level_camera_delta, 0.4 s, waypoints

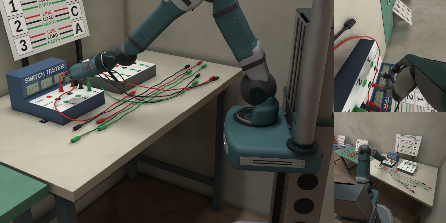R -333 545 1412, -49 58 65, -85 -15 -51, 1, tips 18 33 107, 19 54 108, 7 45 63. Base. Camera 667, 0 43 90, 100 1 0

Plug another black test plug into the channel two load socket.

R469510545531495506499t499507494i503487492m500499500 B500500500
